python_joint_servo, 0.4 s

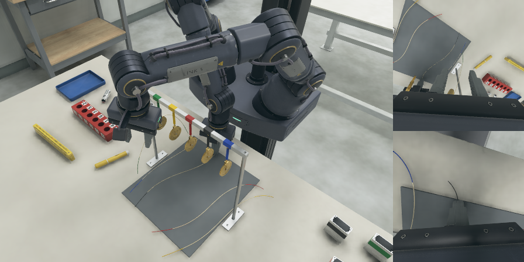R joints -40 58 6 112 -46 30 68, 310 72 866, 4 1 -100, -34 94 0, 0. L joints -16 51 10 50 -16 86 -127, 586 36 1119, -5 -17 -98, 47 -87 13, 42. Torso joints 575. Base. Camera 845 477 1654, -51 -47 -72, -68 73 0
right.servo_j([-0.699, 1.012, 0.112, 1.961, -0.801, 0.526, 1.181])
right.gripper.move(0.000)
left.servo_j([-0.271, 0.884, 0.177, 0.878, -0.282, 1.500, -2.216])
left.gripper.move(0.042)
torso.move(0.575)
base.move(0.000, 0.000, 0.000)

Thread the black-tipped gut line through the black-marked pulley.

right.servo_j([-0.678, 0.937, 0.183, 1.982, -0.809, 0.593, 1.046])
left.servo_j([-0.217, 0.815, 0.177, 0.956, -0.276, 1.499, -2.244])
